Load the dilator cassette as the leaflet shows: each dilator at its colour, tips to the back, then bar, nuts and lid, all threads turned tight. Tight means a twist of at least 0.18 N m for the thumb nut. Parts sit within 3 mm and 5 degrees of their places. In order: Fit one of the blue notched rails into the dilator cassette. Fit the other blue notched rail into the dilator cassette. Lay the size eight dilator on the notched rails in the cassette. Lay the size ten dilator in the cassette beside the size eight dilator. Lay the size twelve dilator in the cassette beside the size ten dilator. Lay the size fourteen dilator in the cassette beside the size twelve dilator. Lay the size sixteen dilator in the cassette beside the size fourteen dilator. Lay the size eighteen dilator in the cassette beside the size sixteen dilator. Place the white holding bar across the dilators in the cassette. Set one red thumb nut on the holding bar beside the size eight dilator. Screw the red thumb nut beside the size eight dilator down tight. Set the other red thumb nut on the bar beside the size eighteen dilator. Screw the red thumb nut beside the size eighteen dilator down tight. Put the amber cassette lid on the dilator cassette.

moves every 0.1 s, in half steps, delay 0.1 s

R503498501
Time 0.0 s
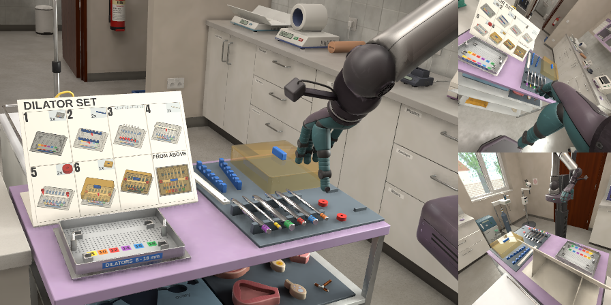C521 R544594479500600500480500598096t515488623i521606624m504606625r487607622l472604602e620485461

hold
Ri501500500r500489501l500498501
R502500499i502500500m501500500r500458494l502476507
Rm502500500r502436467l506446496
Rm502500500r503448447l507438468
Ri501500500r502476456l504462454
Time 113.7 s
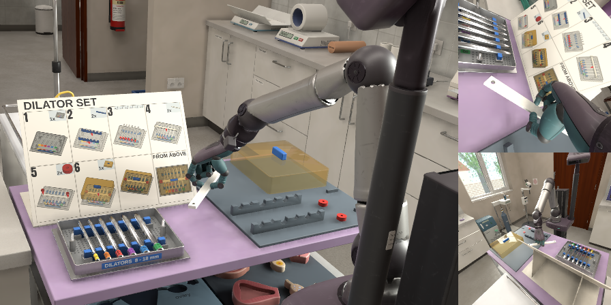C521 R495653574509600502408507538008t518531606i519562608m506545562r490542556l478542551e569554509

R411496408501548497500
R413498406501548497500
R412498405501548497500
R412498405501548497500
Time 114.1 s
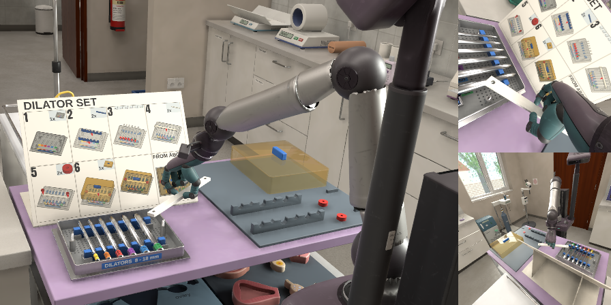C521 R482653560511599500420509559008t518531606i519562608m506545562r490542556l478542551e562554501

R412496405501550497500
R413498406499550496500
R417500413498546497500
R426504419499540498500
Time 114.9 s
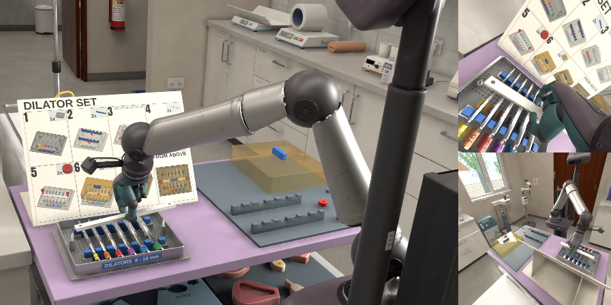C521 R455654532514599493459512591008t518531606i519562608m506545562r490542556l478542551e539563484

R493514490500506500500
hold
hold
hold
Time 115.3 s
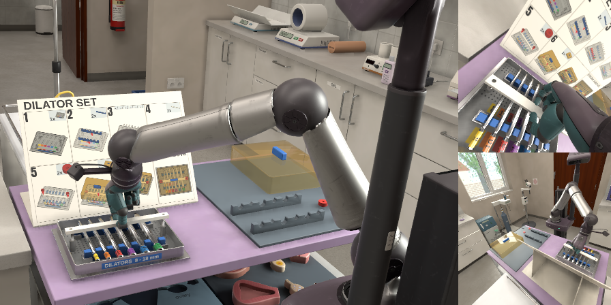C521 R452656529514599492464512593008t518531606i519562608m506545562r490542556l478542551e535566482

R502498499
hold
R503498498501498502500
R506498498507494507500
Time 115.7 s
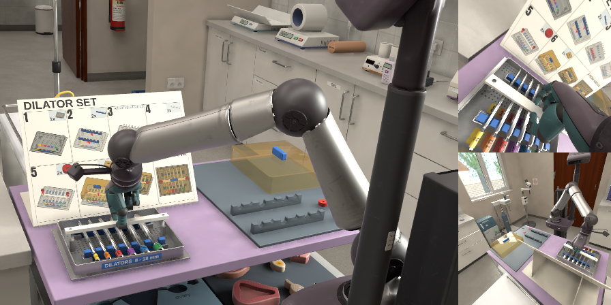C521 R452657529514599492464512593008t518531606i519562608m506545562r490542556l478542551e535566482

R506496498509492511500
R506496498513490513500
R506496498509492511500
R506498498508494509500
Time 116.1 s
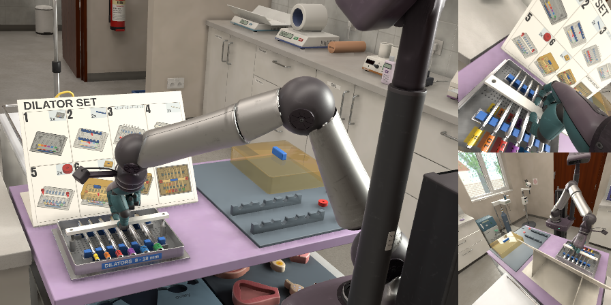C521 R453656529508600499459504591008t518531606i519562608m506545562r490542556l478542551e538564479

R504498499506496506500
R502502499
R502506499
R503514501
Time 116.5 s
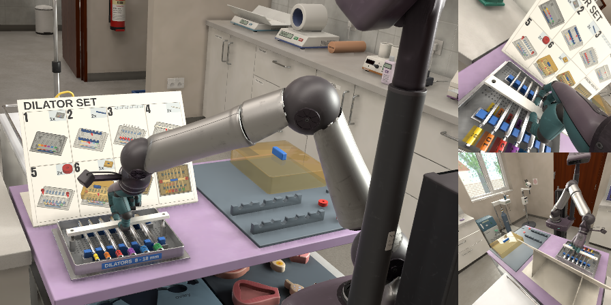C521 R453657529505600501457501590008t518531606i519562608m506545562r490542556l478542551e539564478

R503514501
hold
hold
hold
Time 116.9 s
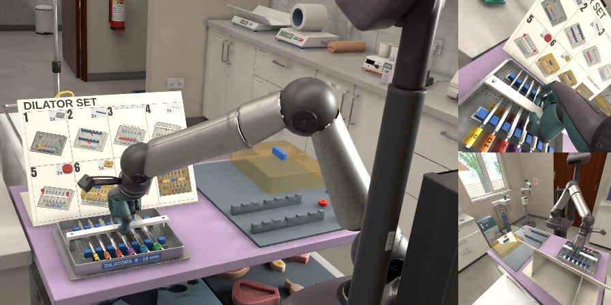C521 R453659529505600501457501590008t518531606i519562608m506545562r490542556l478542551e538564478

hold
R503506498
R503512498t502508496r500501500
R503514498
R502512499
R502506499
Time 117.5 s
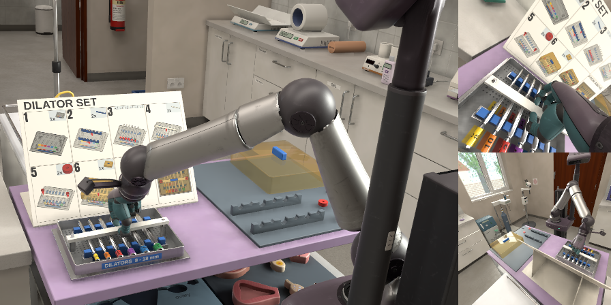C521 R453661529505600501457501590007t518531606i519562608m506545562r490543556l478542551e537565478

hold
R504500499
hold
hold
Rt500506497i500493497
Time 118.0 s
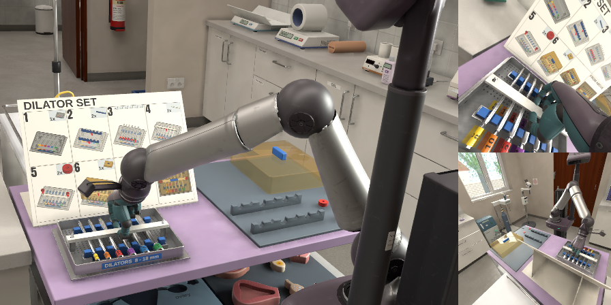C521 R453662529505600501457501590007t519531606i519562608m506545562r490543556l478542551e537565478

Rt500502499i500497499
Rt500499500i500501500
Rt500496501i500503500
Rt500494501i500505500
Rt499493501i499506500m500499505r500499502l501498503
Rt499496500m500498507r500498506l500499503
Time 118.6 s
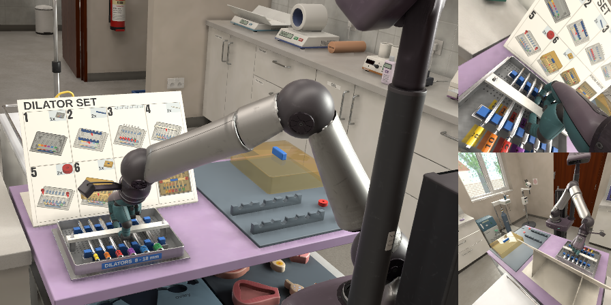C521 R453662529505600501457501590012t518528607i518565608m506545562r490543556l478542551e537565478

Ri499502500m500499508r500499504l501498505
R502496499t499500499m500500506l500499503
R502482499m500500505r500500502l500500502
R502464499t500501500l500500502
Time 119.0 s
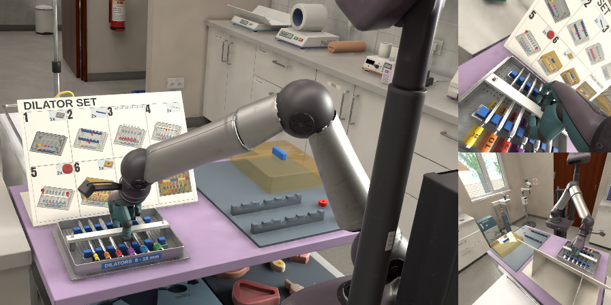C521 R453662529505600501457501590018t517524606i517569608m506544572r490541561l478540556e537565478

R502448499r500500502
R503442501r500500502
R503448501r500500502l501500502
R503460501r500500502
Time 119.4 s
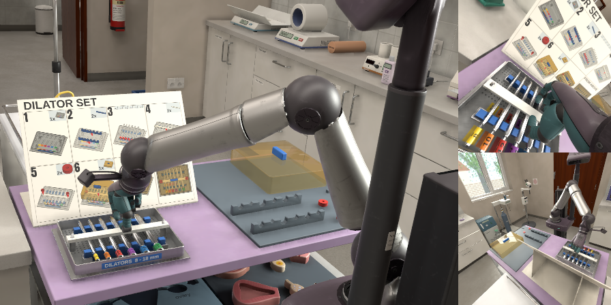C521 R453654529505600501457501590017t517525607i517569608m506543574r490541564l478540558e541563479

R502478499
Rr500499501l500499501
Rr500499501
hold
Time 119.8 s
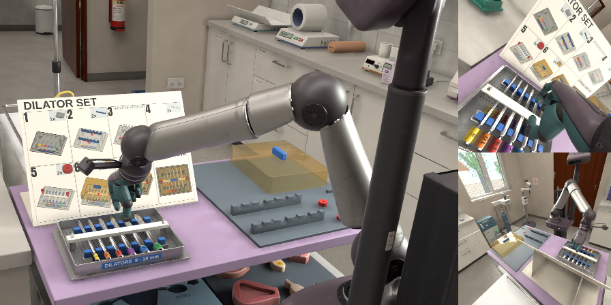C521 R453650529505600501457501590016t517525607i517569608m506543574r490540566l478539560e542562479

hold
Rt500499501i500501502m500500501
Rt501494509i499508511m499501512
Rt500481516i501522517m498515535
Rt500471516i504529514m499537547
Rt498470507i506526505m501557537
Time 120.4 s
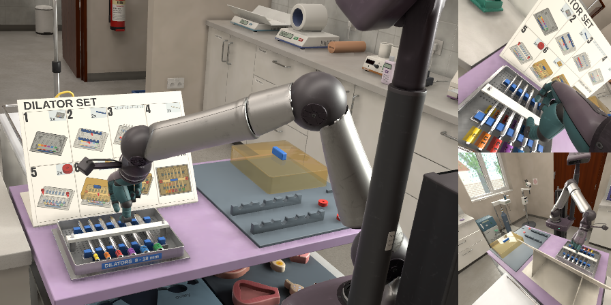C521 R453650529505600501457501590039t518513620i517585623m505549599r490540566l478539560e542562479

Rt498482501i506512500m502543518
Rt498491498i503506499m502528502
Rm500512499
Rm500507499
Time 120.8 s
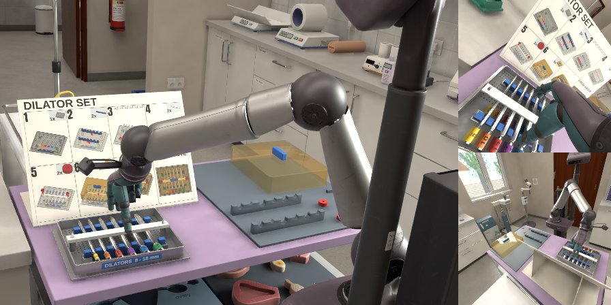C521 R453650529505600501457501590096t515489623i523605624m506601626r490540566l478539560e542562479

hold
hold
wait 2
R517498511500494500500t500516502i501488501m500488500
R530498524500488500500
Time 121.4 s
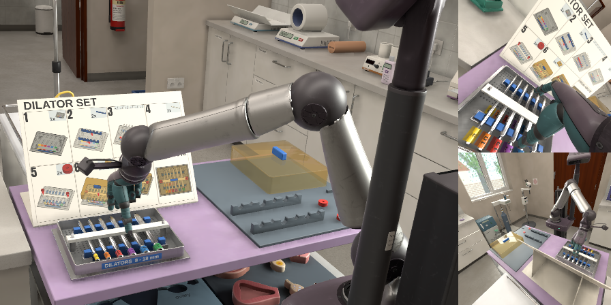C521 R453650530505600501457501590096t515491624i523602625m506604625r490540566l478539560e542562479

R553496544498480501500t500514501i500489500m500488500
R572498558498472501500t500509499i500492499m500488500
R589498574498464501500t500509499i500490499m500488500
R599498579501460502500t500513500i500489500m500488500
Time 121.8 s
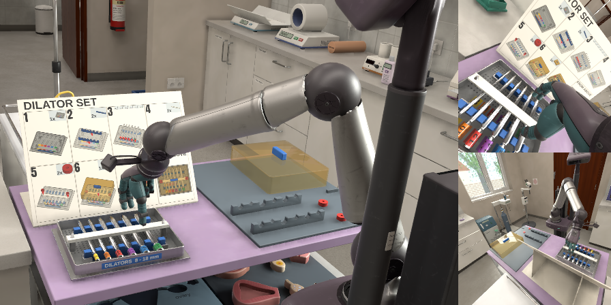C521 R461650537505600501446502584067t515507625i524588625m506589625r490540566l478539560e548558483

R603498581501458502500t500512500i500488500m500488500
R606498579499458503500t500511500i500488500m500488500
R604498575498460501500t500500499i500499500m500499500
R600498573498462501500t500498500i500499500m500498500
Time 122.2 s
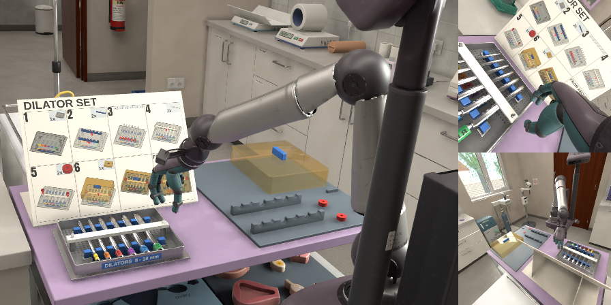C521 R481650552503600502425501566038t515520624i524574625m506574625r490540566l478539560e566553493

R598498570500462500500t500499500i500499500
R599498567500462500500t500507500i500495500m500494499r500500499l501500499
R603498566500460500500t500503500i500497500m500497500r501500500l501500500
R608498566501458502500t500503500i500498500m500498500r501500500
